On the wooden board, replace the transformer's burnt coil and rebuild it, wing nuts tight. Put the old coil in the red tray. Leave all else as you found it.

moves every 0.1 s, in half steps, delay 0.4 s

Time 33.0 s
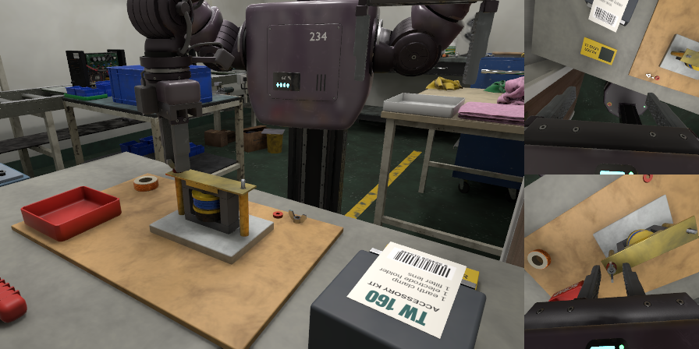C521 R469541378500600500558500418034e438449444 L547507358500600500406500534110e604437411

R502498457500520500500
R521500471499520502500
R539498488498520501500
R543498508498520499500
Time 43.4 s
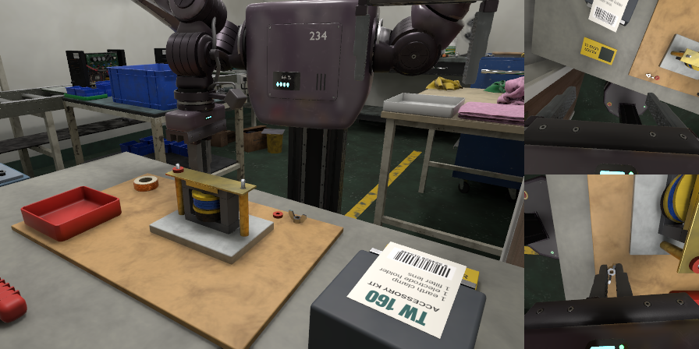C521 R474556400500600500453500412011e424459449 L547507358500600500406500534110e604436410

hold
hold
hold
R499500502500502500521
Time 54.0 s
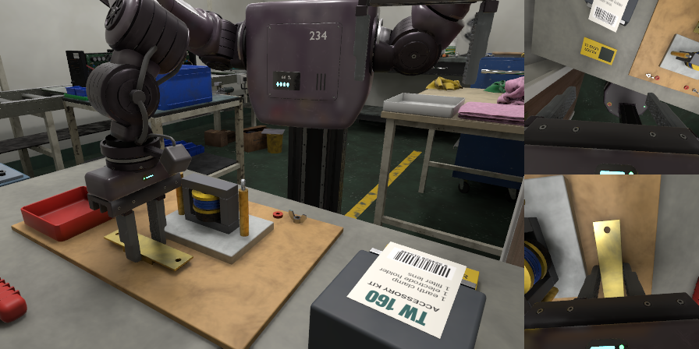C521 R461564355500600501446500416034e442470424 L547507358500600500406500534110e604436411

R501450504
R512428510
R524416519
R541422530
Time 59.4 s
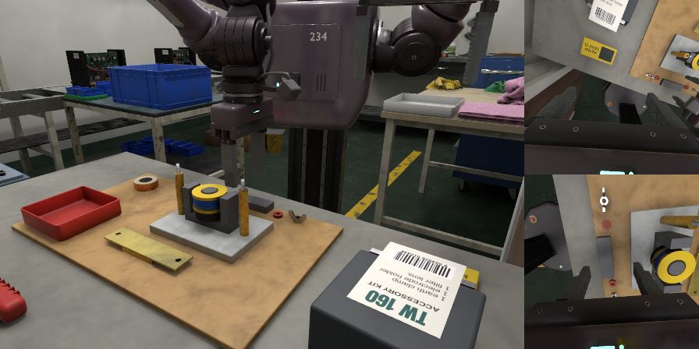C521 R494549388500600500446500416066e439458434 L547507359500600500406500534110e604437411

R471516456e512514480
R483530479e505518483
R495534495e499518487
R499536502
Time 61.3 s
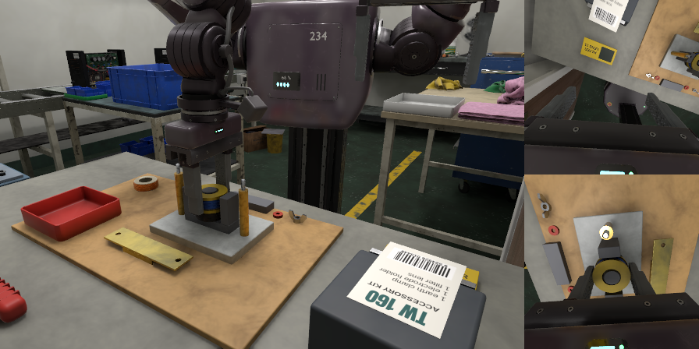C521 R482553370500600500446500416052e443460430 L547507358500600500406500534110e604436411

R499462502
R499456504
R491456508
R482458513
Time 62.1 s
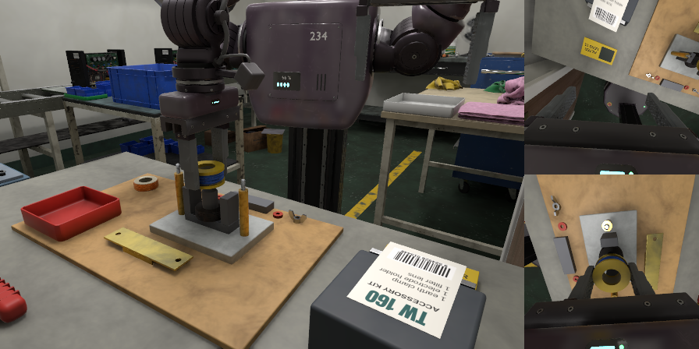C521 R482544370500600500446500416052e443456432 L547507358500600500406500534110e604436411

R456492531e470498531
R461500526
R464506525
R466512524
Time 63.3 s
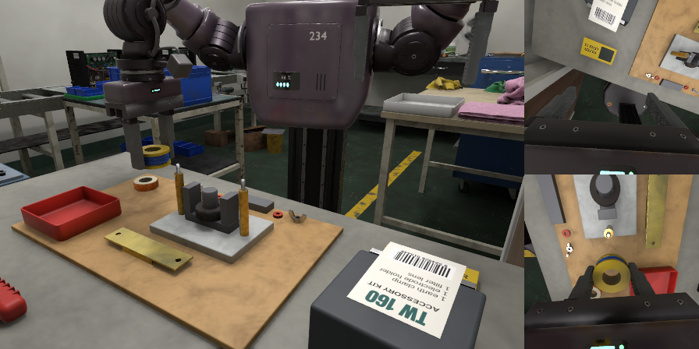C521 R457543385500600500446500416052e425455451 L547507358500600500406500534110e604436411

R494538507
R496538505
R499538504
R499536504
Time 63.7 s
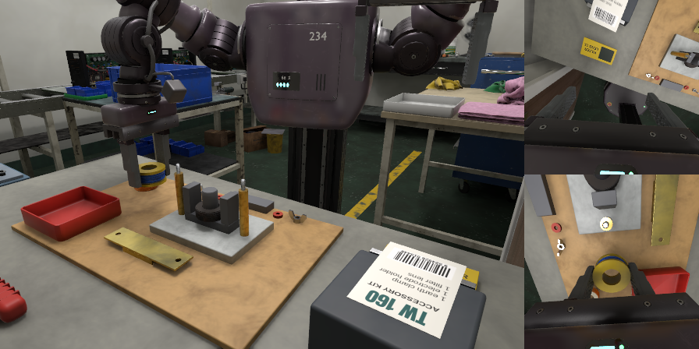C521 R454552387500600501446500416052e422459451 L547507358500600500406500534110e604436411

R499528502
R500520500
hold
R501500502
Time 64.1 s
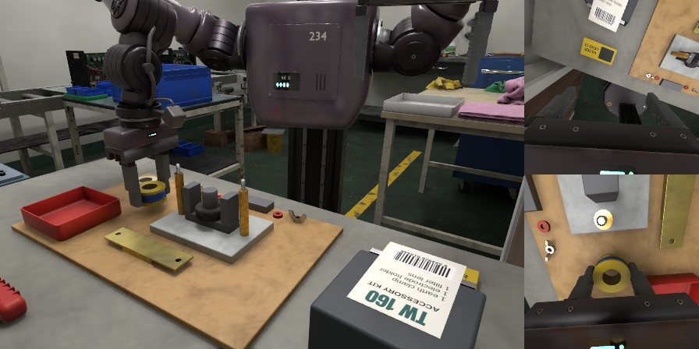C521 R454560388500600501446500416052e421463449 L547507358500600500406500534110e604436411

hold
hold
R501500502500500500513
hold
hold
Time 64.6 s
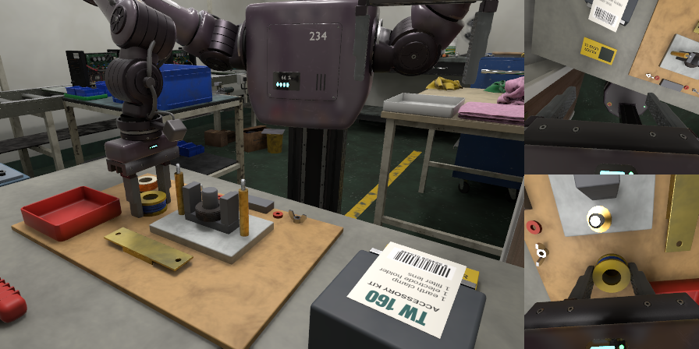C521 R453564388500600501446500416052e420465448 L547507358500600500406500534110e604436411

hold
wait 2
R499488502
R499468502
R502448501
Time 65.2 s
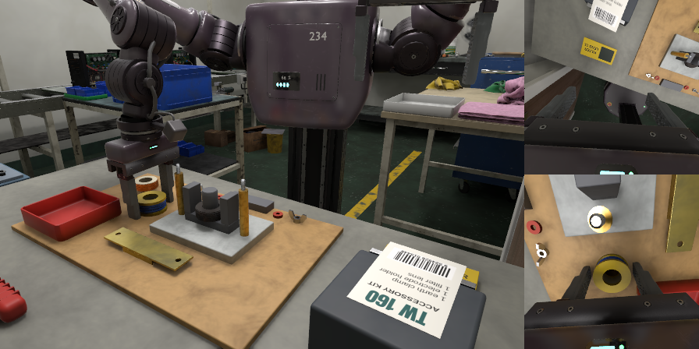C521 R453565388500600501446501416065e420465448 L547507358500600500406500534110e604436411

R504436499
R512428495
R522422488
R537430479
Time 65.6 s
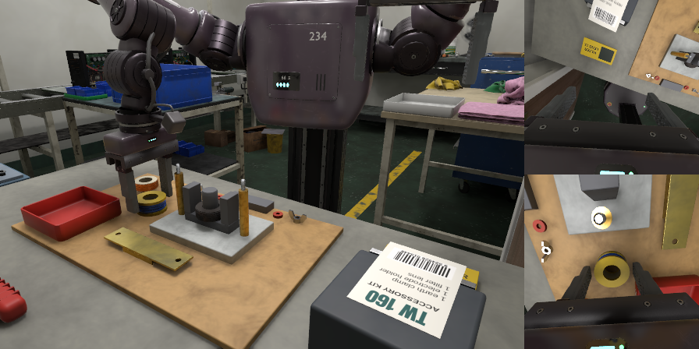C521 R453562388500600501446501416065e420464449 L547507358500600500406500534110e604436411

R550444471e545470473
R562464464e560464463
R573482456e566476452
R576502453e562496443
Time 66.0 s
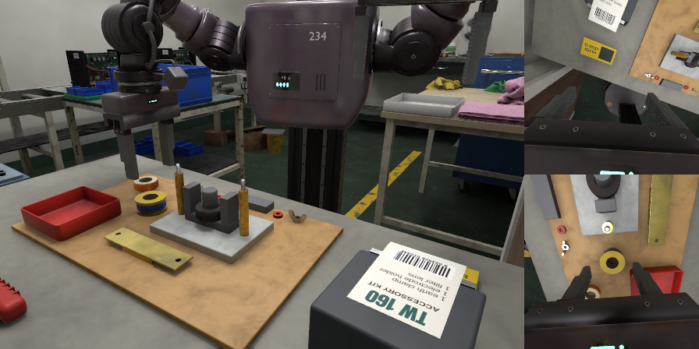C521 R456546386500600500446500416065e423458451 L547507359500600500406500534110e604436411

R573522454e556514441
R558532464498500499500e543520450
R535534481
R517524492
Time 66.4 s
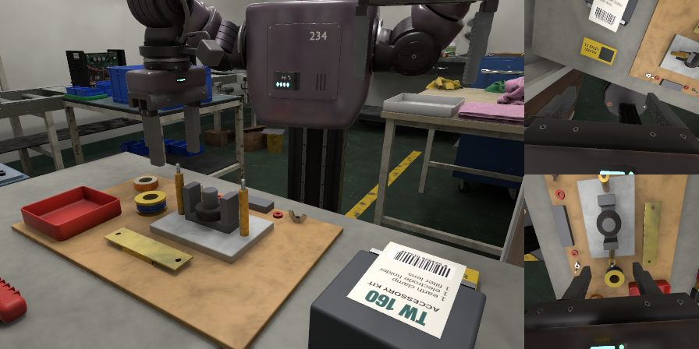C521 R471538377500600501446500416065e435452443 L547507358500600500406500534110e604436411

hold
hold
hold
hold
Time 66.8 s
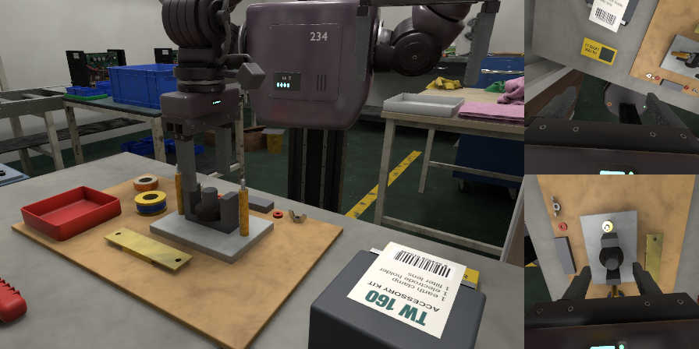C521 R482545370500600501446500416065e444455433 L547507358500600500406500534110e604437411

hold
hold
R497500503
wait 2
R499498502
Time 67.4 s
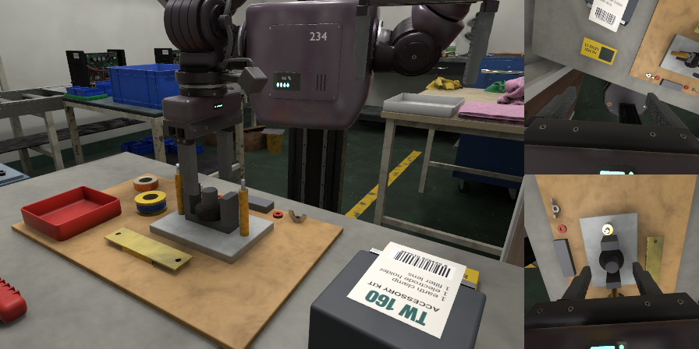C521 R483545369500600500446500416065e444456432 L547507358500600500406500534110e604437411

hold
R499500502
R499510502
R499524502
R499534502
R499538502
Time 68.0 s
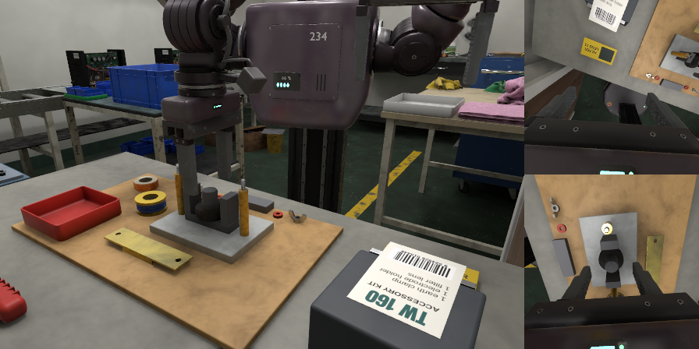C521 R482545369500600500446500416065e444456432 L547507358500600500406500534110e604437411

R499536502
R499532502
R499518504
hold
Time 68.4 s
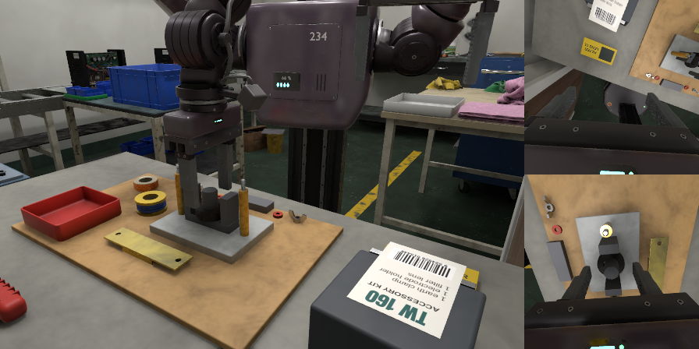C521 R482551369500600500446500416065e444458431 L547507358500600500406500534110e604437411

R501498502
hold
hold
hold
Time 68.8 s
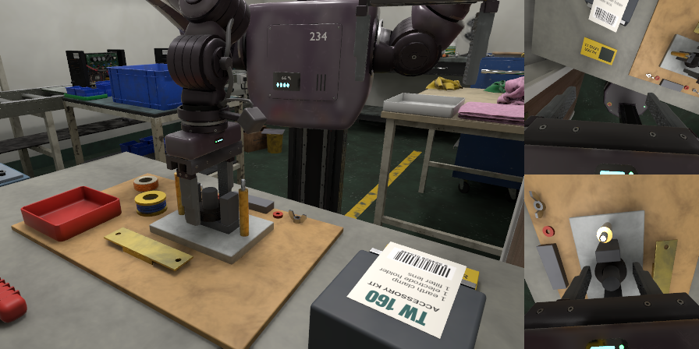C521 R482557369500600500446500416065e443461429 L547507358500600500406500534110e604437411

R499498502500500500460
R499498502500500500460
R499498502500500500460
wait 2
R499500502500500500460
R499500502500500500490
R499500504500500500490
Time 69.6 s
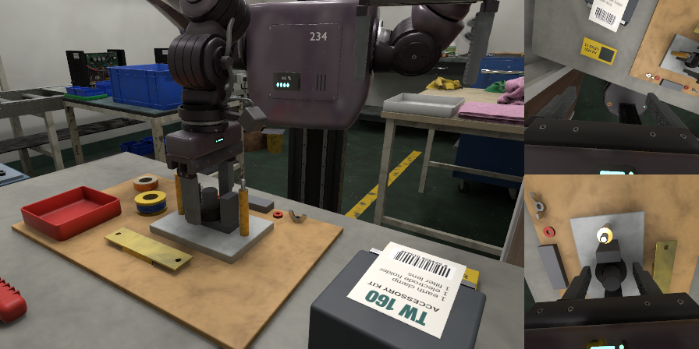C521 R482557369500600500446500416058e443461429 L547507358500600500406500534110e604437411

R499488504500500500490
R499466502
R499448502e509474513
R499440502e512470516
R493440504e508474517
R481444507e501476519
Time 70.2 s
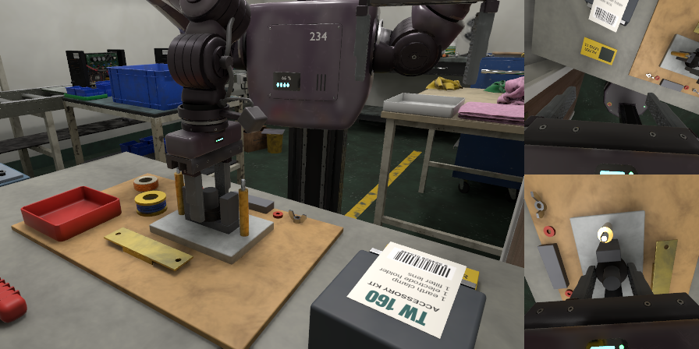C521 R482556369500600500446500416048e443461429 L547507358500600500406500534110e604437411

R460452509
R435466515
R415482520
R403498520
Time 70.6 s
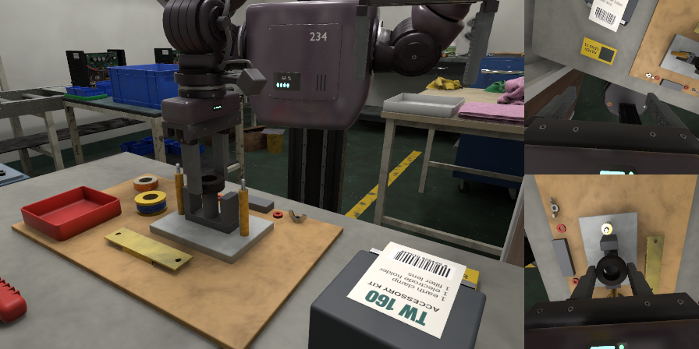C521 R482544369500600500446500416048e444455433 L547507358500600500406500534110e604437411

R396512520e459506534
R398522523e462508533
R402528522e461514528
R403532520e464520523
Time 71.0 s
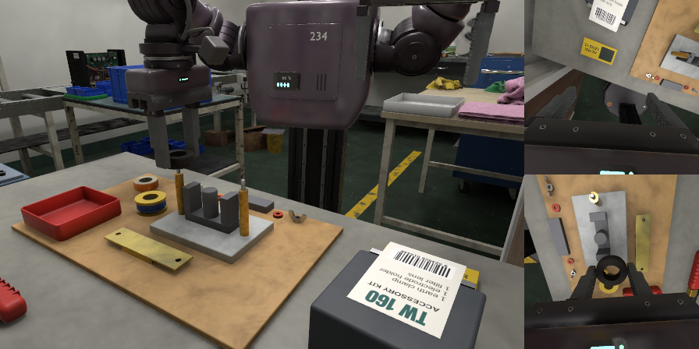C521 R469537372500600500446500416048e438452440 L547507358500600500406500534110e604436411

R407538519
R413544519e461538514
R429542515e465540507
R453538512e477532502
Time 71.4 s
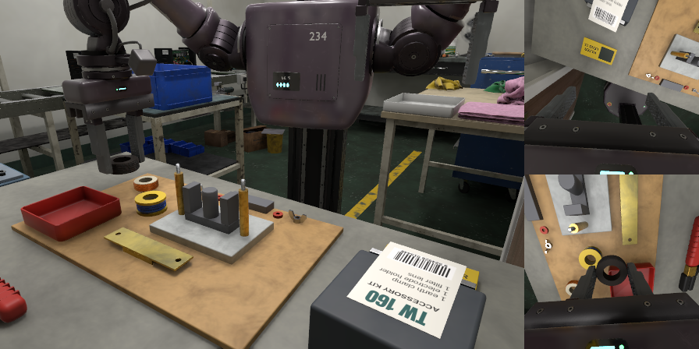C521 R446541376500600500446500416048e428454448 L547507358500600500406500534110e604436411

R477526506e488522497
hold
R502498501
hold
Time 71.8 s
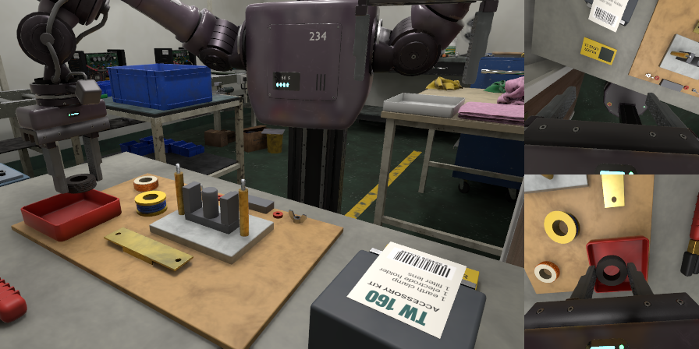C521 R427551380500600500446501416048e420461453 L547507358500600500406500534110e604436411

R501498502
hold
hold
R504496501
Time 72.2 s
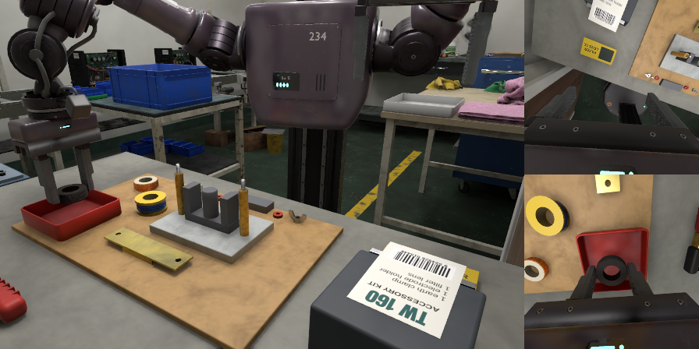C521 R424554381500600500446500416048e418464453 L547507358500600500406500534110e604437411

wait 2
R501498502
hold
R501502502
R501516498
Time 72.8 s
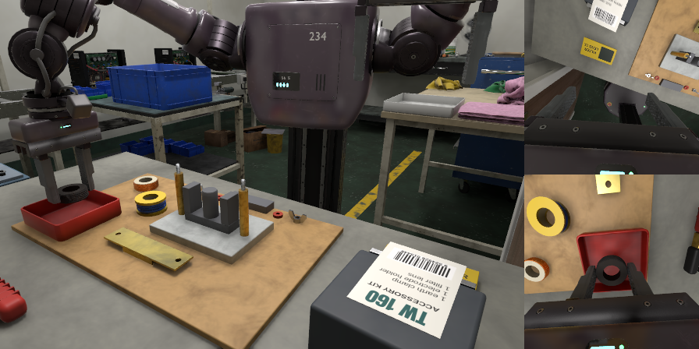C521 R424554381500600500446500416048e418464453 L547507358500600500406500534110e604437411

R499532496e494526484
R497538495e490534485
R497532497
R500518500
hold
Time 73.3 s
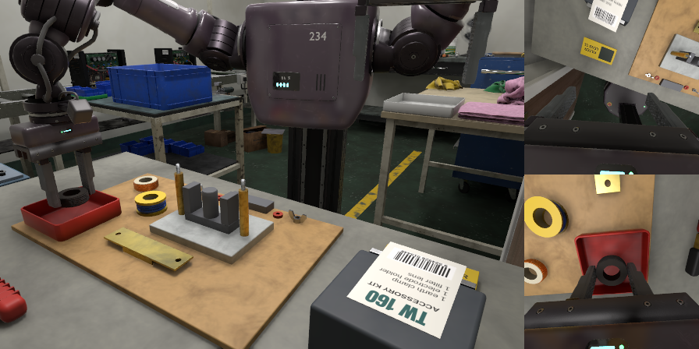C521 R424557380500600500446500416048e418464452 L547507359500600500406500534110e604437411

hold
hold
R499500502500500500516
hold
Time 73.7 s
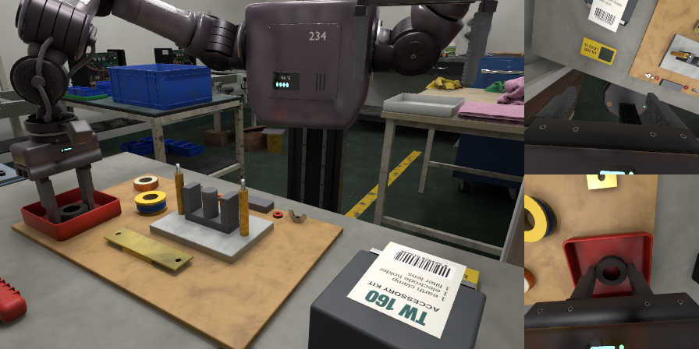C521 R423563379500600500446500416048e416469450 L547507358500600500406500534110e604436411

hold
hold
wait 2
R502494501
R503476503
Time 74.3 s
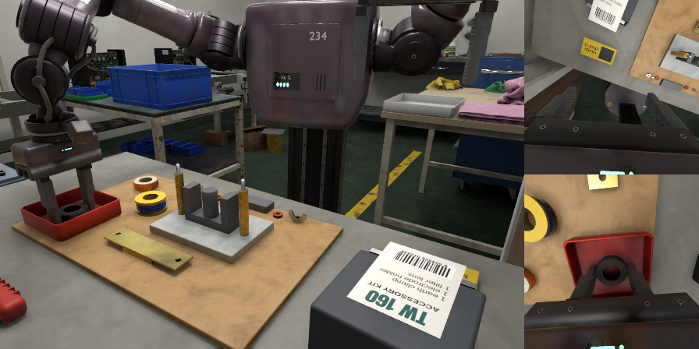C521 R423563379500600500446500416048e416469450 L547507359500600500406500534110e604436411

R505458505
R510452515
R518456530
R530468554
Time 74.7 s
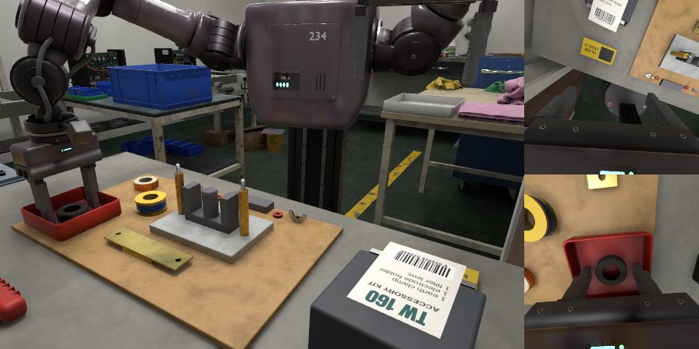C521 R423562379500600500446500416064e416469450 L547507358500600500406500534110e604436411

R543480575
R550492587e477502558
R551504589e480506557
R549516585e480516548
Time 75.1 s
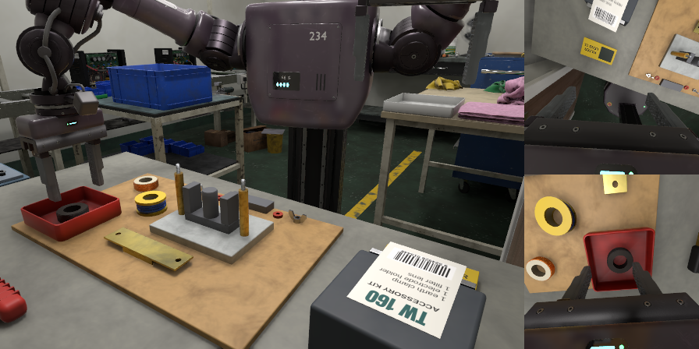C521 R426553384500600500446500416064e416466455 L547507358500600500406500534110e604436411

R545526577e483520537
R534530557
R521526535
R510516515
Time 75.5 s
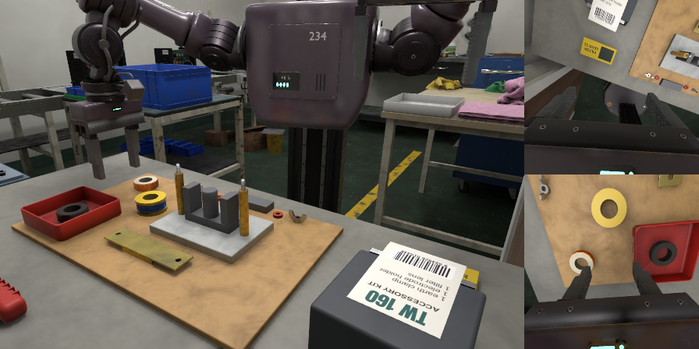C521 R437552403500600500446499416064e411466468 L547507359500600500406500534110e604436411

hold
hold
R501498502
hold
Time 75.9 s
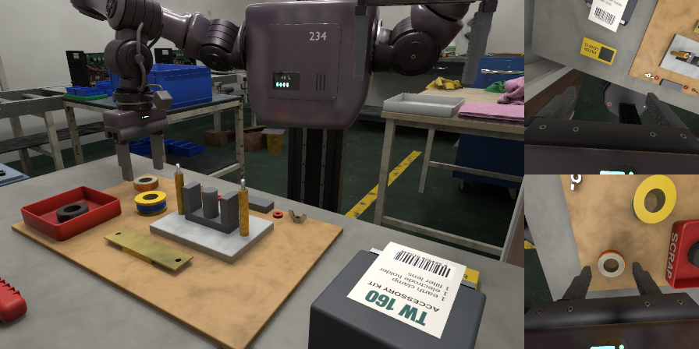C521 R443558413500600500446500416064e407471475 L547507359500600500406500534110e603436410

R500506500
R501516498
R500524500
R502524501
R502514501
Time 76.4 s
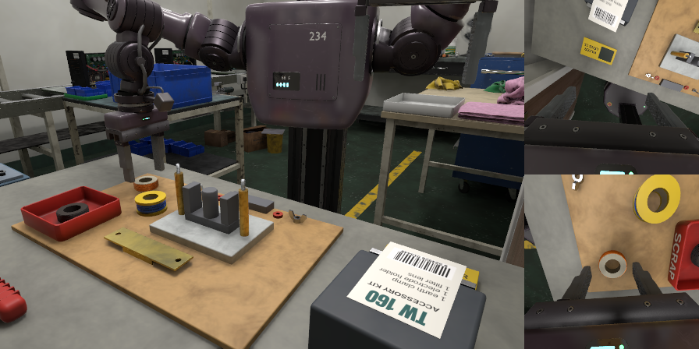C521 R443559413500600500446500416064e407471475 L547507358500600500406500534110e604436410

R501502502
hold
hold
R502498501500500500460
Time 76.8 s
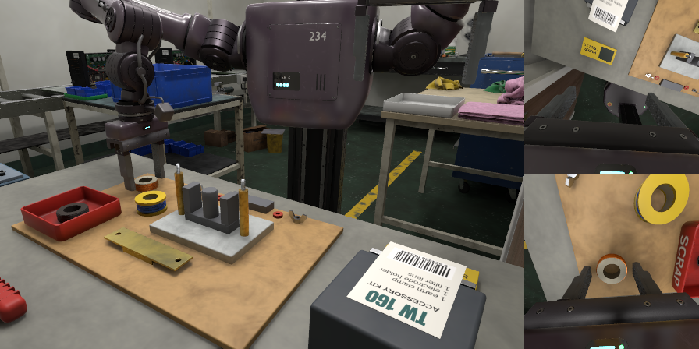C521 R443563413500600500446500416064e407473473 L547507358500600500406500534110e604436410

R502498501500500500460
R501498502500500500460
hold
R501500502500500500460
R502500501500500500490
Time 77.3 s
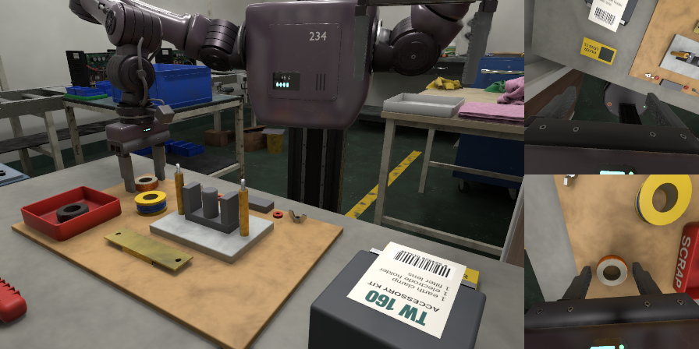C521 R443564413500600500446500416064e407473473 L547507359500600500406500534110e604436410

R502494501500500500490
R505472497500500500490
R509446490
R524430476e520460481
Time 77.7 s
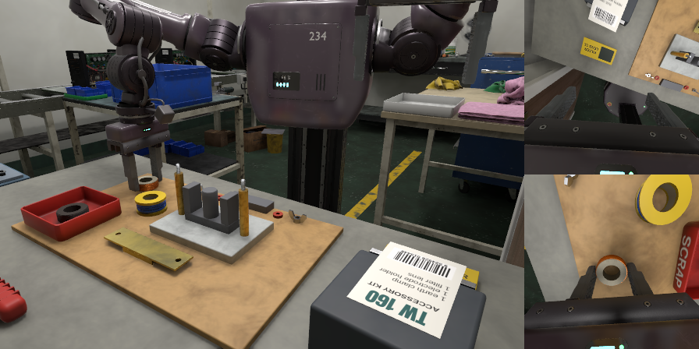C521 R443564413500600500446500416048e407473473 L547507359500600500406500534110e604436410

R538426463e531450463
R550432450e544440448
R556442441e554438441
R562452435e558450435
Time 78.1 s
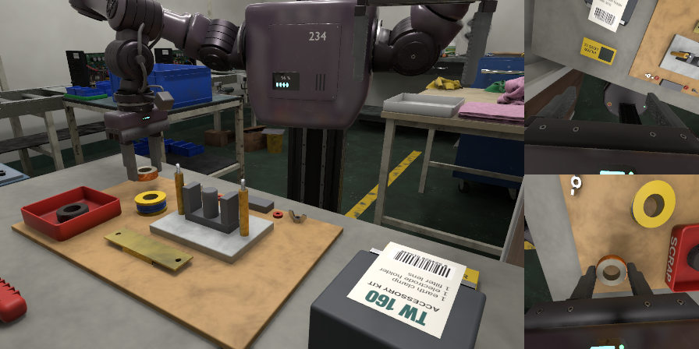C521 R444558412500600500446500416048e408471474 L547507358500600500406500534110e603436410

R565462433e557466431
R565470431e558478429
R566478429e562486428
R566488427e566494429
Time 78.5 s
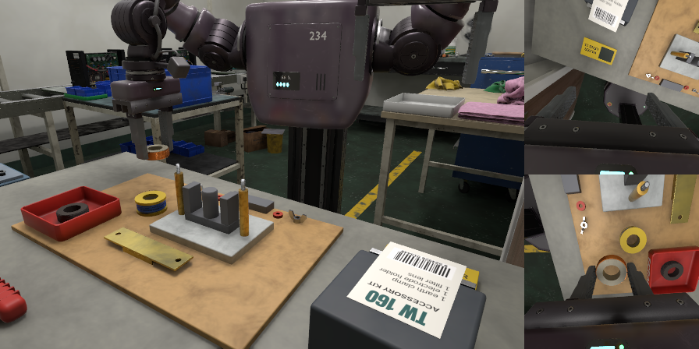C521 R455542399500600501446500416048e417458464 L547507358500600500406500534110e604436410

R566498429e567500432
R556514441
R544526454
R527532472
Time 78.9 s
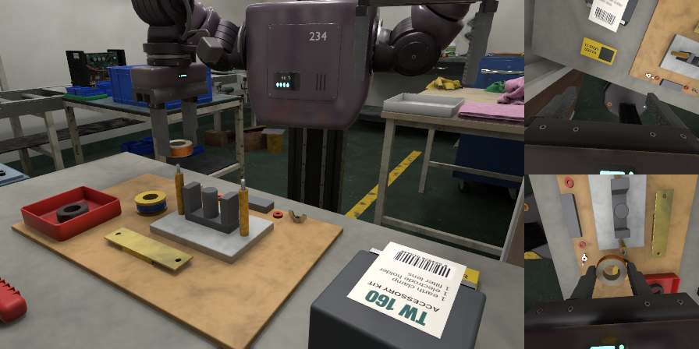C521 R468537385500600501446501416048e430452448 L547507358500600500406500534110e604436411

R512532487
R503522497
R499510502
R497504503
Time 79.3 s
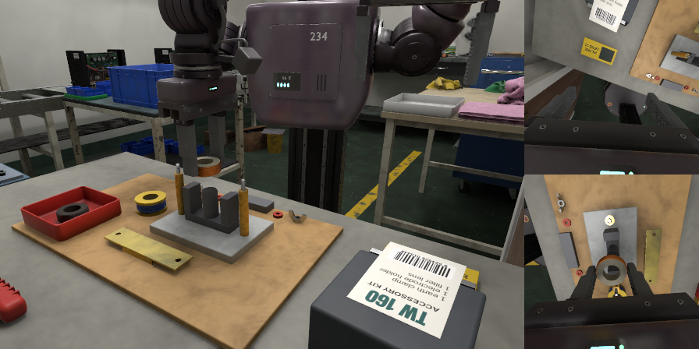C521 R482541370500600501446501416048e443454435 L547507358500600500406500534110e604437411

hold
hold
hold
hold
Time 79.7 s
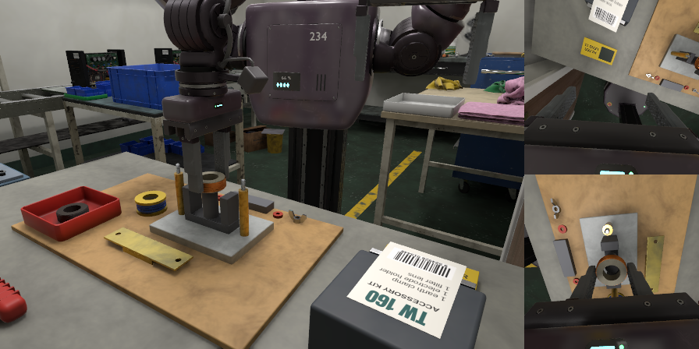C521 R483545369500600500446500416048e444457432 L547507358500600500406500534110e604437411

hold
R499498504
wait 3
R499502502
R499510502
R499516504
R499522504
R499530502
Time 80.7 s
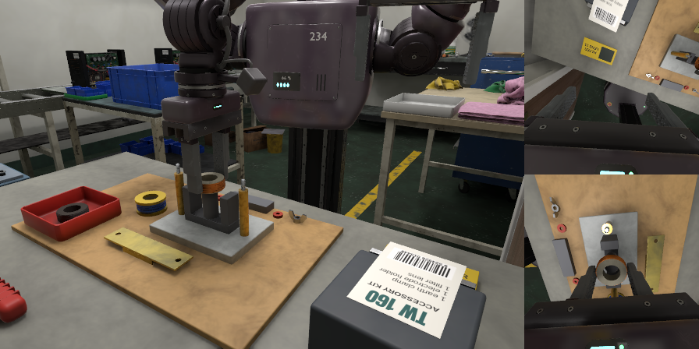C521 R482545369500600500446500416048e443457432 L547507358500600500406500534110e604437411

R499536502
R501534502
R499524502e502508492
R499512504
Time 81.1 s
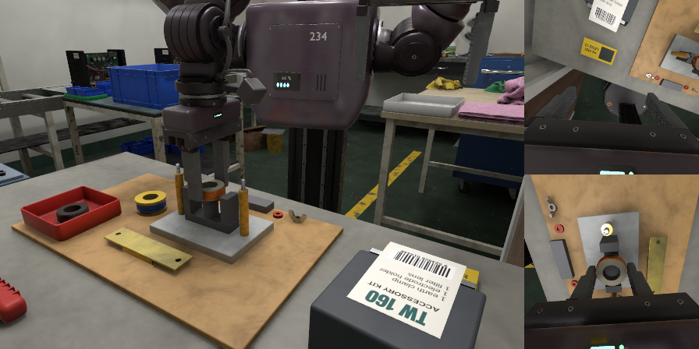C521 R482549370500600501446500416048e443459431 L547507358500600500406500534110e604437411

hold
hold
hold
R499500502500500500518
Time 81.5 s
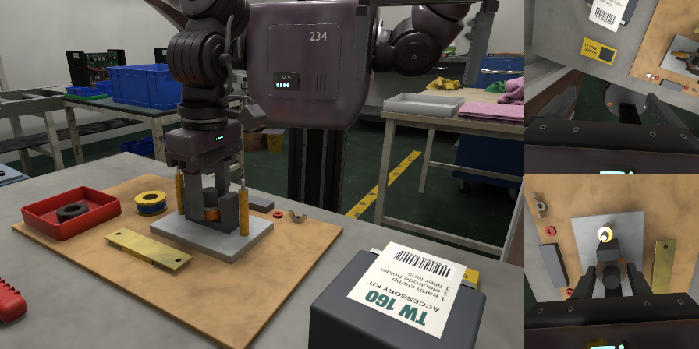C521 R482557369500600501446501416048e442462429 L547507358500600500406500534110e604436411

hold
hold
hold
hold
hold
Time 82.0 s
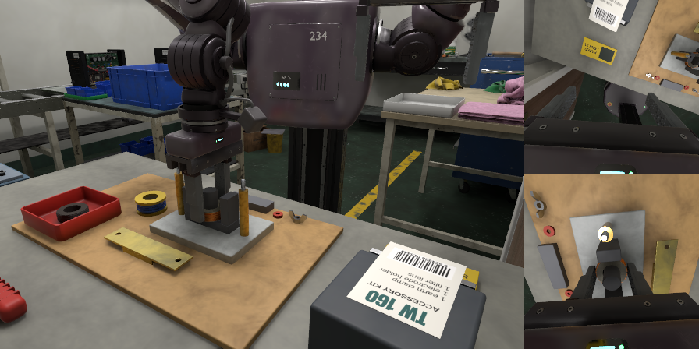C521 R482557370500600500446500416048e443462429 L547507358500600500406500534110e604436411

R499494502
R499476502
R499458502
R501450502
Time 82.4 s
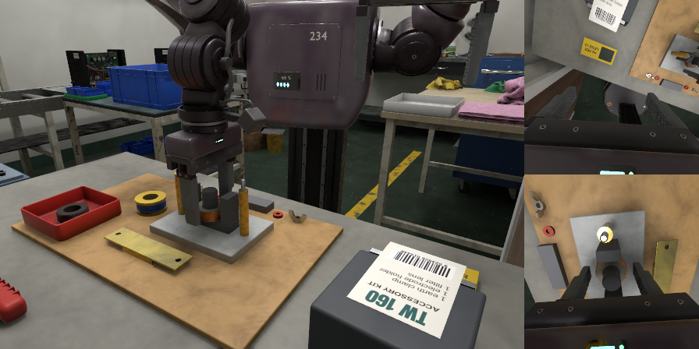C521 R482557370500600500446500416066e443462429 L547507358500600500406500534110e604436411

R499448504
R488452511
R474456520
R451460532e472478540
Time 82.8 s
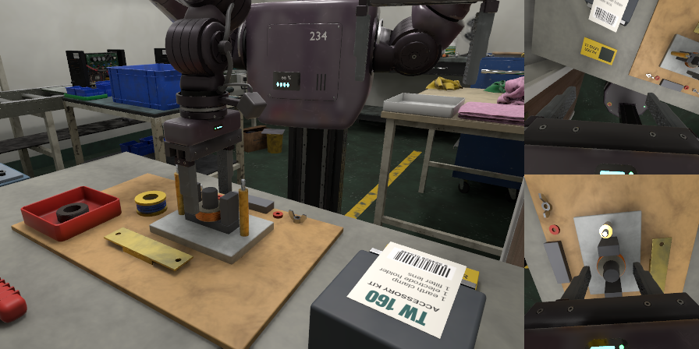C521 R482552369500600500446500416066e443460430 L547507358500600500406500534110e604436411

R434468543e458482553
R426486550e449494554
R423504551e446504551
R431524545e451514542
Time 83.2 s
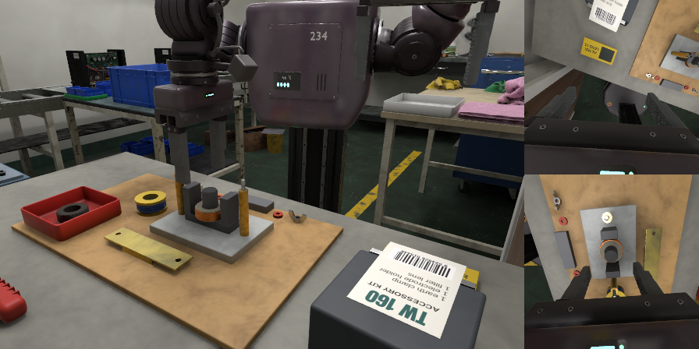C521 R478541372500600500446500416066e441455435 L547507358500600500406500534110e604436411

R443540538e458522530
R459556528e467528514
R474564520e477528502
R486558513
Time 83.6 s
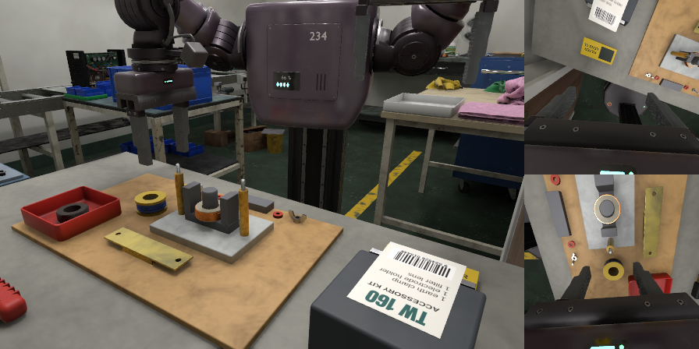C521 R462539383500600500446500416066e430453447 L547507359500600500406500534110e604436411

R496542505
R499522502
hold
hold
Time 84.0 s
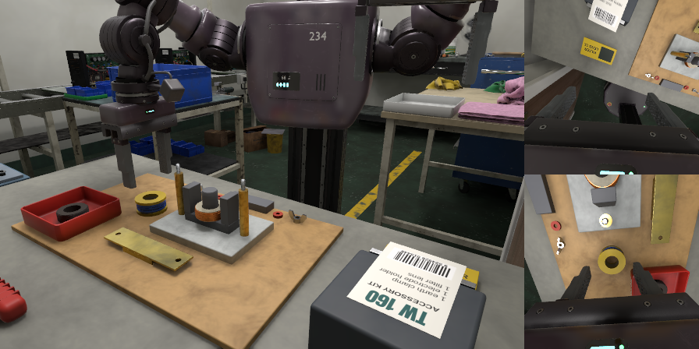C521 R454552388500600500446500416066e422458452 L547507358500600500406500534110e604436411

hold
hold
hold
R502498501
hold
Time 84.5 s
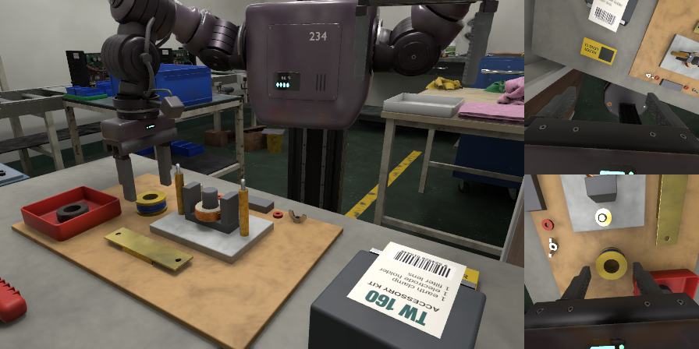C521 R453556388500600500446500416066e421461451 L547507359500600500406500534110e604436411

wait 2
R501514502
R501528502
R501536502
R500536500e489532487
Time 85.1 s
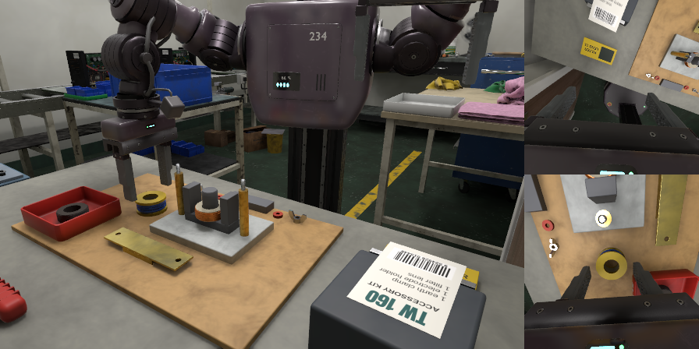C521 R453556388500600500446500416066e421461451 L547507358500600500406500534110e604437411

R500522500e491528489
hold
hold
hold
